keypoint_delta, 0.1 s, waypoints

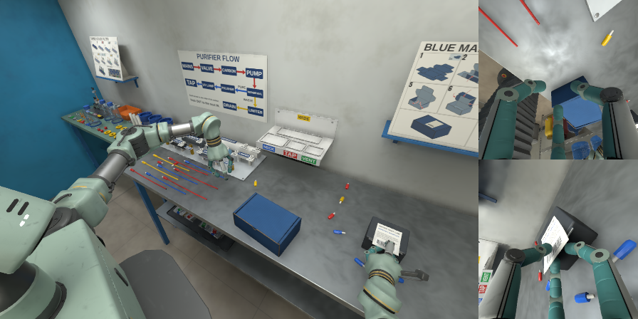R 433 703 396, 57 34 74, -21 94 -27, 21, tips 0 -20 147, 18 10 147, -14 2 144. L -113 613 729, 15 98 -14, 68 0 74, 46, tips 0 31 146, 27 -15 146, -27 -15 146. Base. Camera 784, -5 59 80, 100 8 0

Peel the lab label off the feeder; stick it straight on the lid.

R501502498499495502497504500t500500500i500500500m498506502 L500501500503500505497500498t500500500i500500500m500500500 B500500500
